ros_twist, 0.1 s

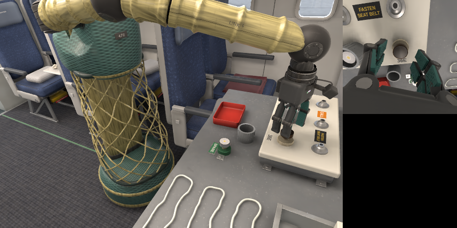R 957 98 127, -1 1 -100, -2 -100 -1, 63. Camera 1183 -465 553, -68 48 -56, 62 78 -10

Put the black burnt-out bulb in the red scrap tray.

twist: {linear: {x: 0.001, y: 0.002, z: -0.082}, angular: {x: -0.03, y: 0.00, z: 0.00}}
gripper: {position: 0.060}
